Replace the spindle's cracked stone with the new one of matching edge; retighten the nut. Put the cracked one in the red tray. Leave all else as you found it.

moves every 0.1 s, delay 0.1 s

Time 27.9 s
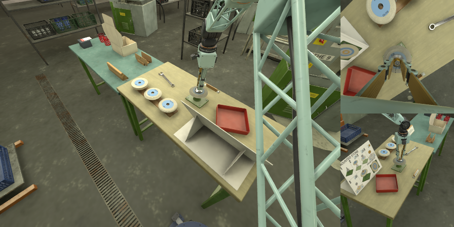C551 R546650428500600500511500599028e544504327

R500500500500543500500
R500500500500535500500
R500500500501519500500
hold
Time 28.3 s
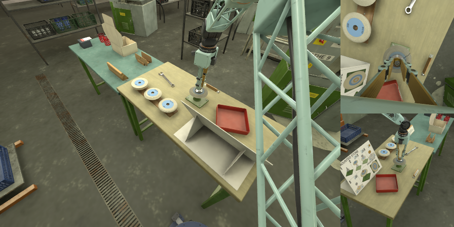C551 R546650428500600500567500574028e544504327

hold
R500500500500499500483
hold
hold
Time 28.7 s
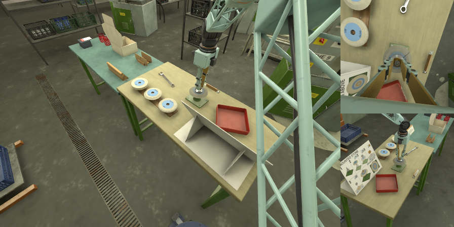C551 R546650428500600500568500574024e544504327

hold
hold
R499500500500500500492
R499500500500492500500
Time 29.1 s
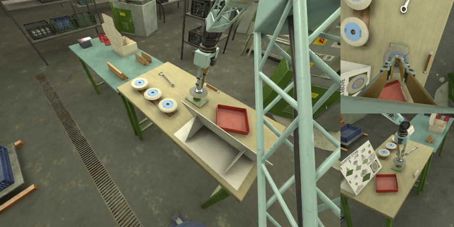C551 R546650428500600500568500574018e544504327

R499500500500476500500
R500500500500462500500
R500500500500457500500
R499500500500457500500
